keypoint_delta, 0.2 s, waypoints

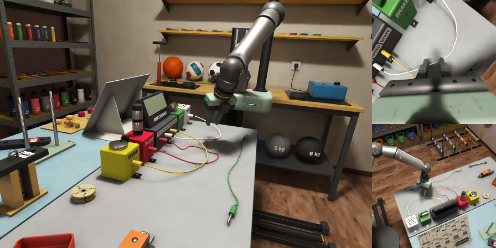R 118 268 855, -16 92 36, 92 0 40, 28. Base. Camera 347, 2 32 95, 100 -5 0

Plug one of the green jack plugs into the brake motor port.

R518502504512500511517500497 B500500500
